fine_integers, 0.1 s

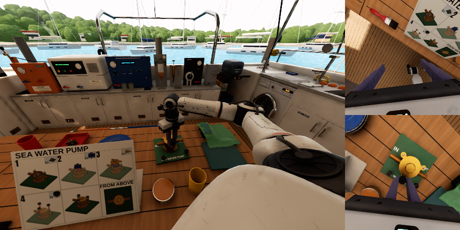R 457 -396 109, 0 0 -100, -17 -99 0, 25. L 469 260 310, 0 0 -100, 0 -100 0, 128. Base. Head -46 33. Camera 132 -64 595, 58 -61 -54, -72 -69 0
45695,-39636,10889,-31285,2680,-58,2503,46873,26005,30977,31407,16,-6,12800,0,0,0,-8043,5714

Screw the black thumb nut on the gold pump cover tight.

45668,-39620,10889,-31075,4525,-57,14,46876,26002,30974,31407,16,-6,12800,0,1,0,-8038,5713
